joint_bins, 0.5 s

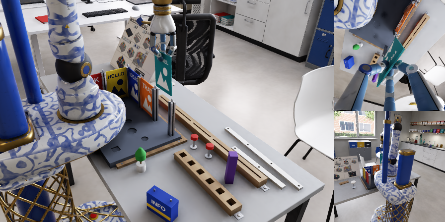R joints -27 -9 -31 121 -9 66 1, 361 -54 324, 0 -7 -100, 100 -1 0, 0, tips 0 -9 147, 6 4 145, -5 4 146. Torso joints 575. Base. Camera -171 -903 735, 46 71 -54, 84 -53 2

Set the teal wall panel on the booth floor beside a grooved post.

129 132 127 136 129 117 128 43 128 128 128 128 128 128 128 128 128 128 128 128 128
